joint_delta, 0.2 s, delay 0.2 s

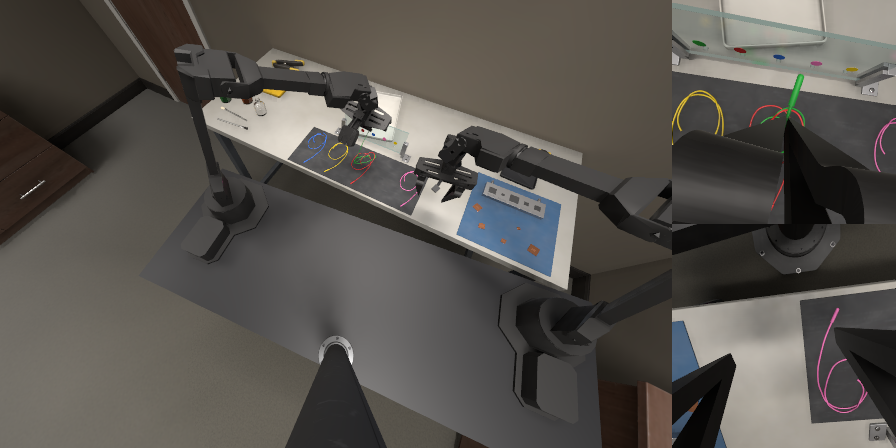R joints 58 20 89 2 74 56, 286 -101 122, -5 -2 -100, -2 100 -2, 66. L joints 46 16 93 -18 51 -138, 440 150 147, 41 -9 -91, -21 -98 0, 1. Camera -151 23 682, 39 16 -91, 38 -92 0

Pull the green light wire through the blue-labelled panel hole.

L485569510452416548499
